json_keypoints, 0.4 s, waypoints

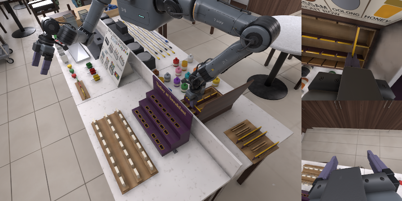R 571 -180 406, 65 0 -76, 0 -100 0, 94. L 34 380 91, 0 0 -100, 96 -30 0, 3. Base. Camera 690 740 922, -45 -51 -73, -69 72 -6
{"right": {"points": [493.1, -179.9, 497.4, 570.8, -122.9, 406.0, 570.6, -236.9, 405.9]}, "left": {"points": [34.5, 380.3, 211.1, 45.4, 376.8, 91.1, 23.6, 383.5, 91.1]}, "base": [0.0, 0.0, 0.000]}

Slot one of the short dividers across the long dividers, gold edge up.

{"right": {"points": [493.1, -179.9, 497.5, 570.8, -122.8, 406.0, 570.7, -236.8, 405.9]}, "left": {"points": [34.5, 380.3, 204.0, 44.2, 377.2, 84.0, 24.9, 383.1, 84.0]}}
